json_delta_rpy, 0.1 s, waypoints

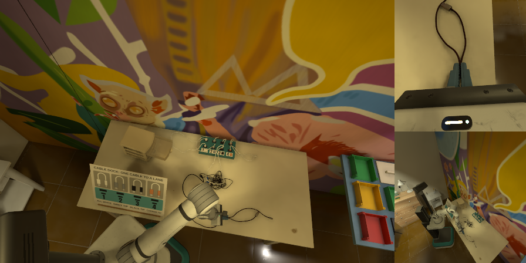R 506 -224 765, 40 -54 -74, -80 -60 0, 3. Base. Camera 173 -166 2194, 41 26 -87, 62 -78 6

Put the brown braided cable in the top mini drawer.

{"arm": {"position": {"x": 0.6, "y": 1.8, "z": 15.0}, "rotation": {"roll": 0.3, "pitch": 0.4, "yaw": -1.2}, "grip": 0.00}, "base": {"forward": -0.3, "left": 0.0, "turn_left": 0.0}}
